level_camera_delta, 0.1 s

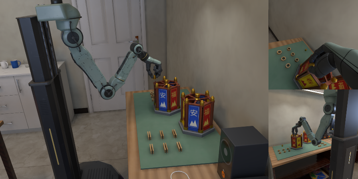R 109 520 1507, 5 100 3, 91 -5 41, 11, tips 20 41 147, 31 70 149, 8 72 149, -13 52 67. Base. Camera 774, -3 38 92, 100 7 0

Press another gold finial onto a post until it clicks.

R506500485499500500489t501527489i498488495m499485493r500500500 B500500500
